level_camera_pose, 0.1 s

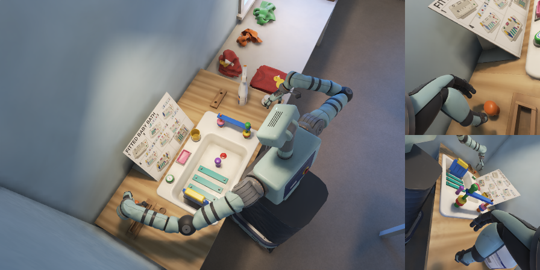R 302 1364 900, 0 100 0, -96 0 -28, 56, tips 13 5 105, 18 73 105, 4 73 106. L -484 1435 380, 0 100 -1, 51 -1 -86, 44, tips 13 -11 105, 18 -68 105, 3 -67 105. Base. Camera 1597, -7 88 47, 100 8 0
R576841475500600500404500472056t500500500i500500500m500500500 L379859345500600499551499414044t500500500i500500500m500500500 B500500500

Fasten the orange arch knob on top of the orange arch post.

L379863345499600499552500414044m500499500
